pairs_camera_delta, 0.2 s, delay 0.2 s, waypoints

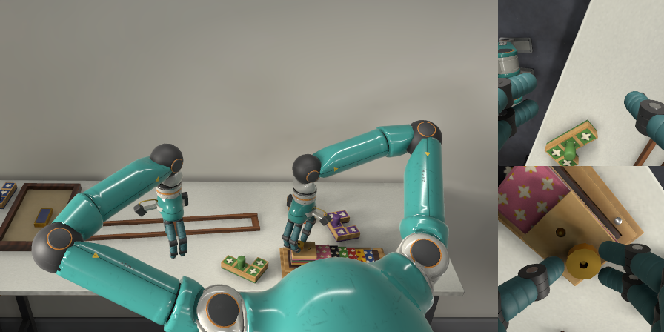R 133 200 1456, -3 82 57, -63 43 -65, 26, tips 0 -22 145, 12 22 146, -12 21 146. L -184 180 1334, -2 83 56, -36 -53 77, 69, tips 0 43 145, 12 -42 147, -12 -42 146. Base. Camera 1063, 2 -82 -57

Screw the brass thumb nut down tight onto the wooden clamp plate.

R: position x=-1 y=+0 z=+0 rotation rx=+1.4 ry=-42.3 rz=-29.5 grip=+6 thumb thumb_x=+0 thumb_y=-4 thumb_z=+0 index index_x=+0 index_y=+3 index_z=+1 middle middle_x=+0 middle_y=+2 middle_z=+0 | L: position x=+0 y=+0 z=+1 rotation rx=-0.1 ry=+0.1 rz=+0.4 thumb thumb_x=+0 thumb_y=-1 thumb_z=+0 index index_x=+0 index_y=+0 index_z=+0 middle middle_x=+0 middle_y=+0 middle_z=+0 | base forward=+0 left=+0 turn_left=+0.0
